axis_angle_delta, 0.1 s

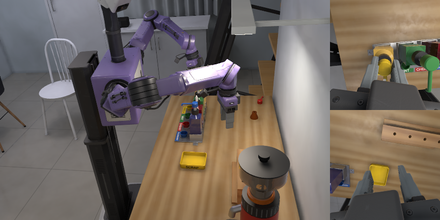R 500 -261 231, 0 0 -100, 20 -98 0, 50. L 415 207 198, 24 -10 -97, -39 -92 -1, 26. Base. Camera 370 -1279 905, -9 86 -51, 99 5 -10

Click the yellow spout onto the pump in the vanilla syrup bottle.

right position: 0.0 0.0 0.0
left position: -0.1 0.0 0.0; rotation: 0.27 0.95 -0.17 0.2; gripper: 4.5
base: 0.0 0.0 0.0
